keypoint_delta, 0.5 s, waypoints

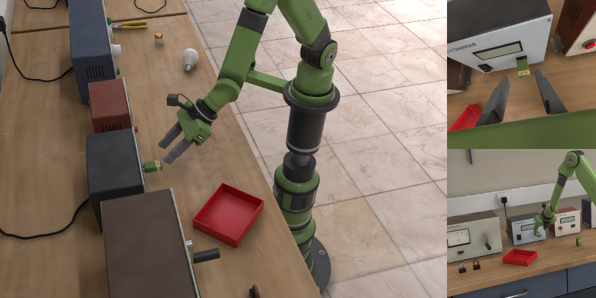R -142 765 814, -67 71 -22, -31 1 95, 48. Camera 1712, 1 68 74, 100 -1 0

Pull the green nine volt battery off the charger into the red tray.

R485520496488493506494492508
